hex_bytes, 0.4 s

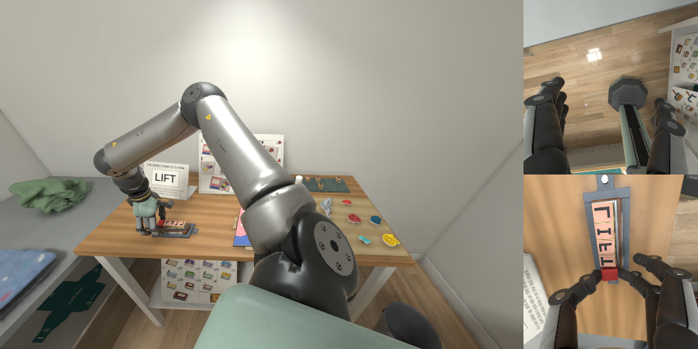R -385 513 456, 0 99 14, -3 14 -99, 21, tips 0 -21 145, 23 41 147, 0 17 147, -23 41 147. L -561 304 -191, 0 100 0, 32 0 95, 126, tips 0 76 145, 23 -74 147, 0 -74 147, -23 -74 147. Base. Head -71 33. Camera 567, 0 55 84, 100 0 0

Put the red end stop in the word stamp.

7EF7EE8356D8802801F42800800800800800800800800800800800800800800800800800800000800800800800800800800800800800800800800800800800800
